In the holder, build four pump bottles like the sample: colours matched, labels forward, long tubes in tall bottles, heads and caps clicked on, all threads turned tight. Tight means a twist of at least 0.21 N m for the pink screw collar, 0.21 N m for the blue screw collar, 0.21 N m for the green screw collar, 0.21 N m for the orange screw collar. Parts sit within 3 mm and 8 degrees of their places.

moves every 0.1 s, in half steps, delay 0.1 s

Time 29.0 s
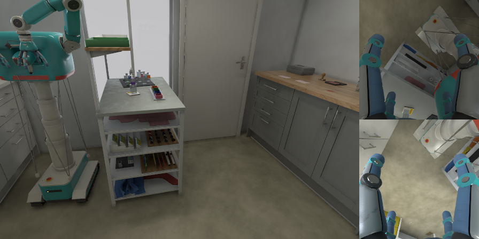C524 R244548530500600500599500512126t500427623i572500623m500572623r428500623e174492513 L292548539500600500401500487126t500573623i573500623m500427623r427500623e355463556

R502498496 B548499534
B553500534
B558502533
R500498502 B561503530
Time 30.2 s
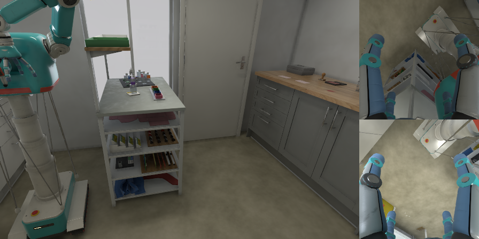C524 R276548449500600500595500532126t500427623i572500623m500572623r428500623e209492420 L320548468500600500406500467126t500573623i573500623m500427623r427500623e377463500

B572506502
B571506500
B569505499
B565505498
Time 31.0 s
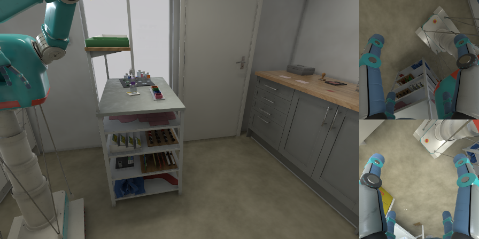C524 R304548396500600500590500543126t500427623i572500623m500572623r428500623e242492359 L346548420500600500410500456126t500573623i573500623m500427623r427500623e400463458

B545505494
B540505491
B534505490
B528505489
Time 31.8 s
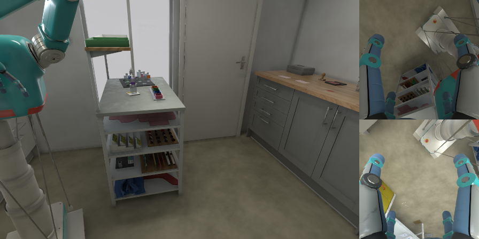C524 R318548373500600500589500546126t500427623i572500623m500572623r428500623e259492331 L359548398500600500412500453126t500573623i573500623m500427623r427500623e412463436

B504504496
B507504504
B511504510
B514504513
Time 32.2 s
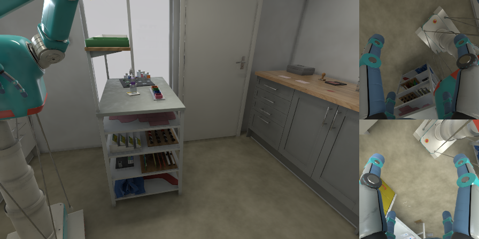C524 R319548371500600500589500546126t500427623i572500623m500572623r428500623e259492329 L360548396500600500411500454126t500573623i573500623m500427623r427500623e414463433

B518505513
B522505514
B525506512
B528507512
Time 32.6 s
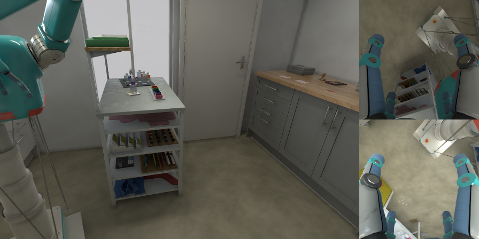C524 R327548365500600500585500552126t500427623i572500623m500572623r428500623e270492319 L367548393500600500415500447126t500573623i573500623m500427623r427500623e417463434

B533507513
B536507512
B540508515
B543508518
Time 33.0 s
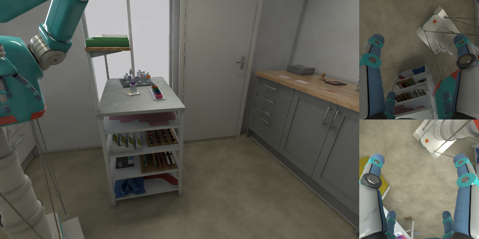C524 R341548355500600500580500561126t500427623i572500623m500572623r428500623e288492305 L378548387500600500421500439126t500573623i573500623m500427623r427500623e423463433

B546509522
L502498500 B549509524
B553510527
B557510530
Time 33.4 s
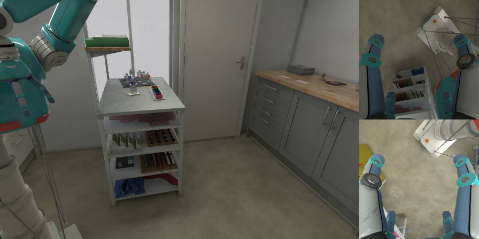C524 R361548343500600500571500570126t500427623i572500623m500572623r428500623e314492288 L393548380500600500429500429126t500573623i573500623m500427623r427500623e432463431

B559511533
B562511535
B564512536
B566513539
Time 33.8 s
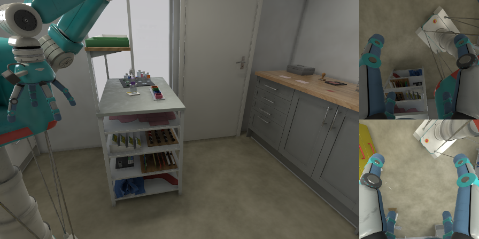C524 R392548331500600500558500582126t500427623i572500623m500572623r428500623e360492266 L418548373500600500443500418126t500573623i573500623m500427623r427500623e448463430

B568514542
R502498502 B571514543
B572515544
B573516546
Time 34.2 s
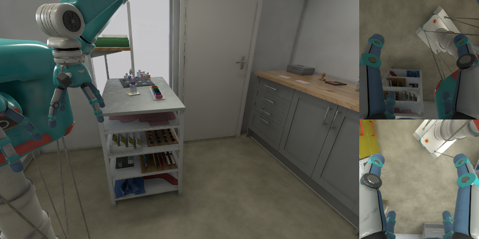C524 R422548325500600500544500590126t500427623i572500623m500572623r428500623e395492257 L440548370500600500457500410126t500573623i573500623m500427623r427500623e459463431

B574517547
L500498502 B575518547
B576519549
B576520550
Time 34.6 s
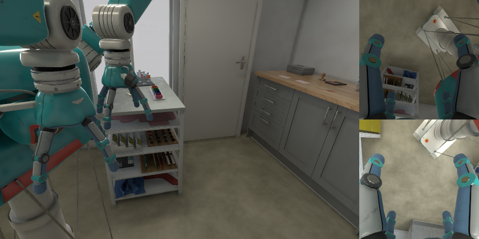C524 R460548324500600500525500597126t500427623i572500623m500572623r428500623e447492252 L469548371500600500476500403126t500573623i573500623m500427623r427500623e475463435

B576521551
B577522550
B577524550
B577525552
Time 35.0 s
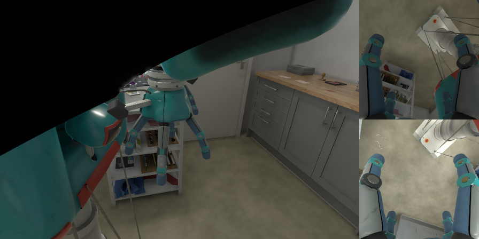C524 R500548330500600500504500600126t500427623i572500623m500572623r428500623e501492257 L498548379500600500497500400126t500573623i573500623m500427623r427500623e491463443

B576526552
B576527550
B575529549
B574530550
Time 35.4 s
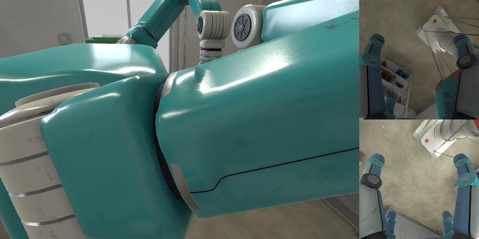C524 R537548346500600500483500598126t500427623i572500623m500572623r428500623e555492274 L525548393500600500518500402126t500573623i573500623m500427623r427500623e505463453

B573531549
B572532548
B571534546
L498498502 B570535545
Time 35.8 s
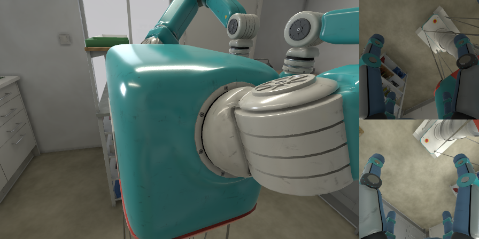C524 R570548368500600500462500593126t500427623i572500623m500572623r428500623e602492301 L549548411500600500539500408126t500573623i573500623m500427623r427500623e516463466

B569536543
B569537542
B569538539
B568539538
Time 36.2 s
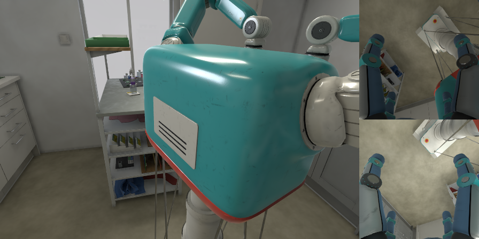C524 R595548393500600500445500584126t500427623i572500623m500572623r428500623e639492335 L565548432500600500555500417126t500573623i573500623m500427623r427500623e523463479

B567540537
B566541534
B564541532
B562542530
